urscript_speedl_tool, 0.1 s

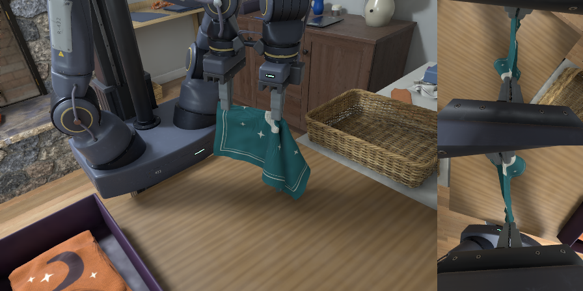R -14 326 657, -5 100 2, -46 0 -89, 2. L 92 332 602, -5 100 3, 46 0 89, 2. Base. Camera 558, -6 55 83, 100 10 0

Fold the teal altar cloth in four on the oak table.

speedl(in_tool([0.006, 0.042, -0.064, -0.03, -0.16, -0.49]), a=5) # right
rq_move(253) # right
speedl(in_tool([0.002, 0.013, -0.052, 0.08, 0.13, -0.48]), a=5) # left
rq_move(250) # left
set_base([0.000, 0.000, 0.00])
